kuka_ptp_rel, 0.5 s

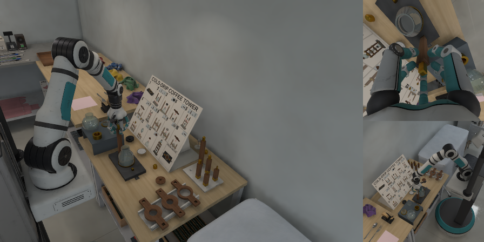R joints -43 31 107 -1 43 -46, 438 351 203, 0 -1 -100, 1 100 -1, 39, tips 0 -29 146, 26 -8 146, 15 22 145, -15 22 145, -25 -8 145. Torso joints 700. Base. Camera 35 -762 1012, 51 67 -54, 82 -57 6

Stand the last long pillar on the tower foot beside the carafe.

PTP_REL {A1 4.36, A2 -6.27, A3 -0.55, A4 0.02, A5 6.80, A6 -4.41}
GRIP(52.8)
SET_thumb({thumb_x 0.0, thumb_y 1.4, thumb_z 0.8})
SET_middle({middle_x 0.2, middle_y 0.4, middle_z 1.0})
SET_ring({ring_x -0.4, ring_y 0.3, ring_z 1.0})
